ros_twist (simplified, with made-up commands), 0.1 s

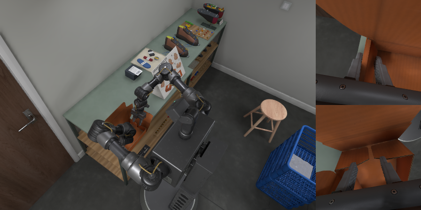R 468 -120 81, -1 25 -97, -100 -4 0, 49. L 496 116 48, 54 12 -84, 2 -99 -13, 26. Base. Camera -88 520 1443, 31 -52 -80, -81 -58 6

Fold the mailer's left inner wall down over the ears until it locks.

right_twist: {linear: {x: 0.000, y: 0.000, z: 0.000}, angular: {x: 0.00, y: 0.00, z: 0.00}}
right_gripper: {position: 0.050}
left_twist: {linear: {x: 0.000, y: -0.008, z: 0.002}, angular: {x: -0.46, y: 0.00, z: -0.02}}
left_gripper: {position: 0.021}
cmd_vel: {linear: {x: 0.000, y: 0.000}, angular: {z: 0.01}}
